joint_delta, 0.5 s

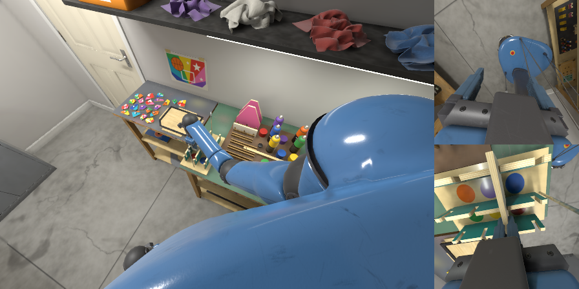R joints -8 25 71 0 -95 150, 581 -148 949, 0 0 -100, -61 79 0, 8. L joints 3 -42 122 0 -80 0, 172 220 885, 0 0 -100, 5 -100 0, 94. Torso joints 829. Base. Head -28 58. Camera 91 -32 1741, 47 -25 -85, -47 -88 0

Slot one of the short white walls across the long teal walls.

R500501454500546500492 B500500500 E500500
